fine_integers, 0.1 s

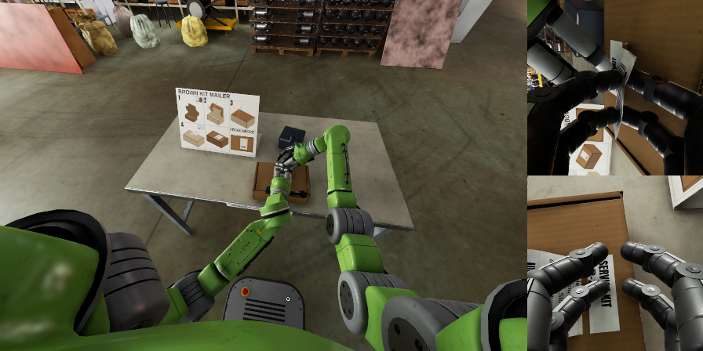R 612 6 111, 3 71 -71, 100 -4 0, 10, tips 18 -13 147, 18 13 147, -18 13 147, -18 -14 147. L 524 -6 127, 87 -5 -50, -50 -3 -87, 0, tips 18 14 143, 18 -2 140, -18 -3 141, -18 10 143. Base. Camera 104 11 708, 58 8 -81, 14 -99 0
61222,622,11071,-17980,-17299,-7486,956,1843,-1295,14701,1842,1261,14663,-1842,1331,14671,-1842,-1386,14706,52370,-638,12652,-15977,15966,-9754,0,1842,1410,14344,1842,-171,14034,-1842,-336,14104,-1842,990,14287,0,0,0

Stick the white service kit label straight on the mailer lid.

61238,587,10775,-17990,-17297,-7459,986,1843,-1285,14701,1842,1332,14667,-1842,1355,14665,-1842,-1269,14691,52476,-654,12805,-15876,15892,-9813,0,1843,1301,14023,1842,52,13599,-1842,-220,13717,-1842,1040,14074,19,1,0
